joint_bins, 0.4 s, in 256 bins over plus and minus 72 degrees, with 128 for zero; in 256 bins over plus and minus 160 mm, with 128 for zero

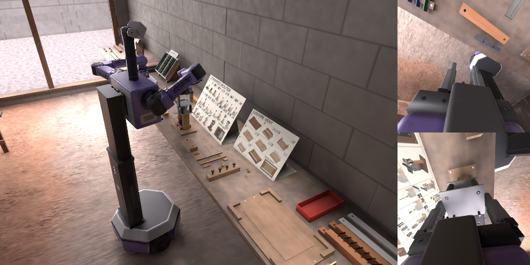R joints 119 6 63 95 97 79 -28, 431 46 247, 0 0 -100, -99 14 0, 89. L joints 84 111 97 121 -52 -110 55, 329 500 253, 0 0 -100, 17 -98 0, 34. Torso joints 811. Base. Camera -543 -1534 1131, 48 70 -52, 82 -57 -1

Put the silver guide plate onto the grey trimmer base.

127 127 125 128 129 124 129 214 128 128 128 128 128 128 128 92 128 128 128 128
